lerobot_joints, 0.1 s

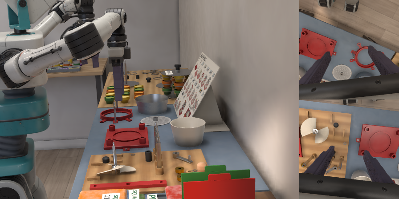R joints 116 48 -95 115 -68 96 -97, 380 -189 228, -1 0 -100, 26 97 0, 79. L joints 126 45 -91 119 -55 98 -85, 323 161 286, 0 0 -100, -31 95 0, 101. Torso joints 377. Base. Camera 150 -1562 571, 23 94 -26, 97 -25 -4
{"right_j1.pos": 116.1, "right_j2.pos": 47.7, "right_j3.pos": -94.7, "right_j4.pos": 114.8, "right_j5.pos": -67.5, "right_j6.pos": 95.9, "right_j7.pos": -97.4, "right_grip.pos": 62, "left_j1.pos": 126.1, "left_j2.pos": 44.8, "left_j3.pos": -91.0, "left_j4.pos": 119.0, "left_j5.pos": -55.3, "left_j6.pos": 98.3, "left_j7.pos": -85.1, "left_grip.pos": 79, "t1.pos": 377.0, "forward.pos": 0.0, "left.pos": 0.0, "turn_left.pos": 0.0}

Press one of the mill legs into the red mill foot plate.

{"right_j1.pos": 112.8, "right_j2.pos": 48.1, "right_j3.pos": -98.8, "right_j4.pos": 108.5, "right_j5.pos": -72.7, "right_j6.pos": 93.1, "right_j7.pos": -91.9, "right_grip.pos": 43, "left_j1.pos": 125.4, "left_j2.pos": 51.6, "left_j3.pos": -96.9, "left_j4.pos": 117.2, "left_j5.pos": -60.7, "left_j6.pos": 98.4, "left_j7.pos": -79.4, "left_grip.pos": 68, "t1.pos": 377.8, "forward.pos": -0.2, "left.pos": -0.1, "turn_left.pos": 0.0}
